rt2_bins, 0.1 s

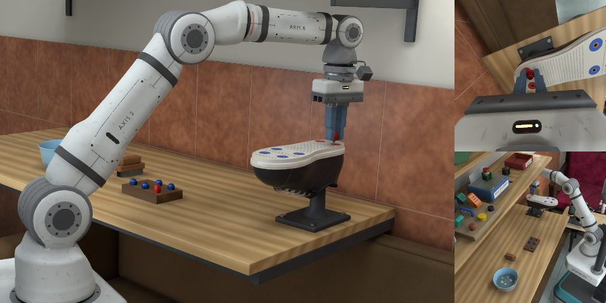R 678 -37 199, -1 0 -100, -100 -2 1, 16. Base. Camera -330 -1206 478, 52 83 -21, 85 -52 4

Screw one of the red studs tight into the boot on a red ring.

0 128 128 128 128 128 128 254 128 128 128
